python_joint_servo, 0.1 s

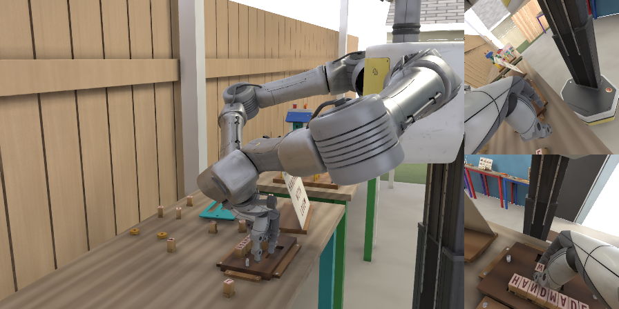R joints 75 24 -97 97 118 -74 -75, 400 -42 45, -14 -34 -93, -93 37 1, 6, tips 16 35 134, 17 67 135, 7 48 67, -11 46 60. L joints 53 70 -73 130 102 -55 -62, 407 198 112, 0 0 -100, 51 86 0, 25, tips 14 -22 134, 16 -80 136, 7 -47 80, -11 -44 71. Torso joints 841. Base. Camera 448 1145 543, 3 -98 -21, -100 -3 -1
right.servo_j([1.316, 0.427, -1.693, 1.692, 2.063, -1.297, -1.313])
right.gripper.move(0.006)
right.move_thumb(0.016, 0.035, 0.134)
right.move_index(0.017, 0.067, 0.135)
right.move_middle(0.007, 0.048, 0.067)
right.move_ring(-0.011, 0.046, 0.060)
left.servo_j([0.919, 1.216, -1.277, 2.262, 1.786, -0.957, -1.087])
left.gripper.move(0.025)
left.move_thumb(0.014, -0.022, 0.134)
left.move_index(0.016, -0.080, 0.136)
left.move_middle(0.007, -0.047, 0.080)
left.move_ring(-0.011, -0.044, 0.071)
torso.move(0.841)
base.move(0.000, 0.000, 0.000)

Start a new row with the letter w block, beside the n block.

right.servo_j([1.316, 0.429, -1.693, 1.695, 2.062, -1.296, -1.311])
right.gripper.move(0.007)
right.move_thumb(0.016, 0.034, 0.134)
right.move_ring(-0.011, 0.045, 0.061)
left.move_thumb(0.014, -0.023, 0.134)
left.move_middle(0.007, -0.047, 0.079)
